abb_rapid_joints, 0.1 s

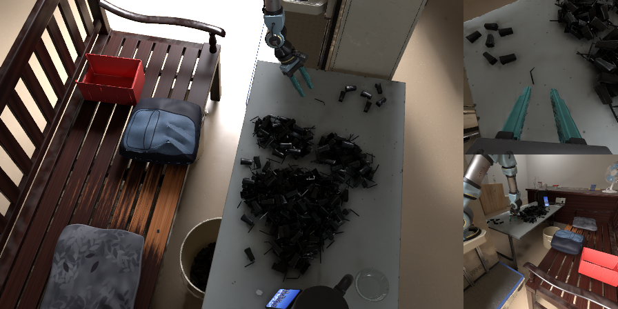R joints 32 32 28 136 -102 -22 -139, 578 -44 601, 25 56 -79, 83 -54 -12, 36. Torso joints 375. Camera 1725 -94 2080, -48 -10 -87, -20 98 0
MoveAbsJ [32.4,32.2,28.3,135.7,-102.2,-22.1,-138.6], vmax, fine, tool0;
g_MoveTo 35.6;
Set_torso [375.0];

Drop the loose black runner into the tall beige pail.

MoveAbsJ [25.8,36.1,21.1,133.0,-101.4,-32.3,-152.9], vmax, fine, tool0;
